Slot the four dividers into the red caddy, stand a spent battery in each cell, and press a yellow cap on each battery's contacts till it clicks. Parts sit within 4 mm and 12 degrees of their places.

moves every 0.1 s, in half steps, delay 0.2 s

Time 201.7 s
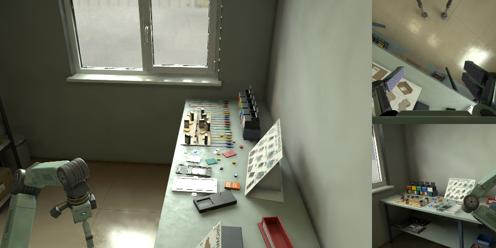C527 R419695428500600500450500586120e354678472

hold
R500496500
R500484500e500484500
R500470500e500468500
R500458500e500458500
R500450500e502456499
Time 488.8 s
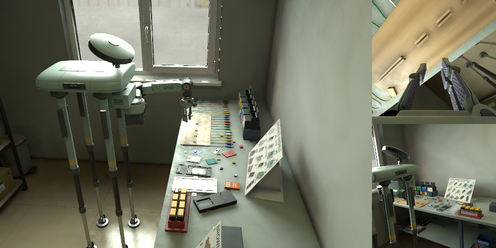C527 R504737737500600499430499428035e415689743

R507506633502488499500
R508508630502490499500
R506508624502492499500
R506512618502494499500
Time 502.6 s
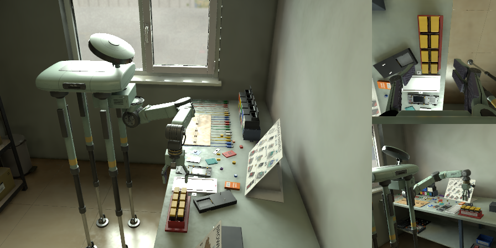C527 R490715526500600500400500508094e500665615

hold
hold
hold
hold
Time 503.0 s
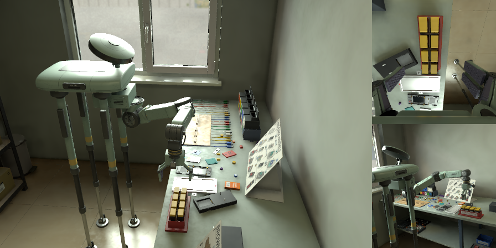C527 R490715526500600500400500508120e500665615

hold
hold
hold
hold
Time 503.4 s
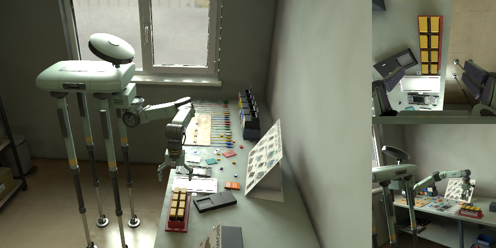C527 R490715526500600500400500508120e500665615

hold
hold
hold
hold
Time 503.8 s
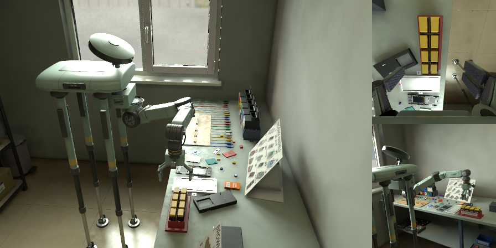C527 R490715526500600500400500508120e500665615

done
